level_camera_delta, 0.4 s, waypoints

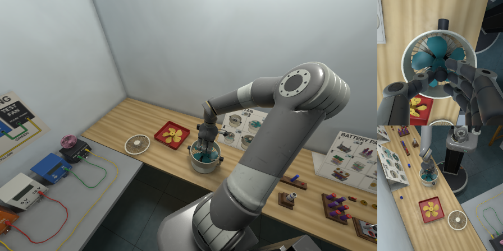R 103 709 517, -2 100 -5, -36 -5 -93, 25, tips 0 -23 175, 30 18 177, 0 25 178, -30 19 177. Base. Head -27 46. Camera 891, 0 72 70, 100 0 0

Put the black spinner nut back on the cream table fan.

R500519500500500500485t500504499i500501500m500491497r500500500 B500500500
